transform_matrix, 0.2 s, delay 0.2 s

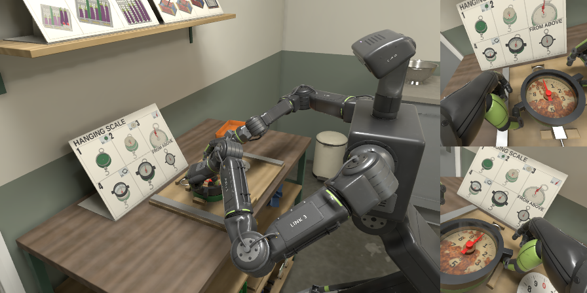R 570 -48 900, 22 32 -92, 97 6 25, 28, tips 15 17 125, 15 76 125, 6 43 74, -10 40 66, -21 39 59. L 525 121 916, 7 -33 -94, -98 -19 -1, 20, tips 16 -22 107, 17 -71 108, 6 -43 74, -10 -40 66, -21 -39 60. Base. Camera 89 935 1521, 37 -81 -45, -91 -40 -2
right matrix: -0.141 0.965 0.220 0.570 0.944 0.065 0.322 -0.048 0.297 0.253 -0.921 0.900; gripper: 0.028; thumb: 0.015 0.017 0.125; index: 0.015 0.076 0.125; middle: 0.006 0.043 0.074; ring: -0.010 0.040 0.066; little: -0.021 0.039 0.059
left matrix: 0.172 -0.983 0.071 0.525 -0.926 -0.186 -0.329 0.121 0.336 -0.009 -0.942 0.916; gripper: 0.020; thumb: 0.016 -0.022 0.107; index: 0.017 -0.071 0.108; middle: 0.006 -0.043 0.074; ring: -0.010 -0.040 0.066; little: -0.021 -0.039 0.060
base: 0.000 0.000 0.000

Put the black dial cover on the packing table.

right matrix: -0.199 0.980 0.013 0.563 0.927 0.184 0.328 -0.047 0.319 0.078 -0.945 0.893; gripper: 0.006; thumb: 0.015 0.030 0.123; index: 0.016 0.063 0.124; middle: 0.006 0.043 0.073; ring: -0.010 0.040 0.065
left matrix: 0.224 -0.971 0.088 0.518 -0.915 -0.241 -0.324 0.116 0.336 -0.008 -0.942 0.877; gripper: 0.013; thumb: 0.017 -0.026 0.107; index: 0.018 -0.067 0.108; ring: -0.010 -0.040 0.067
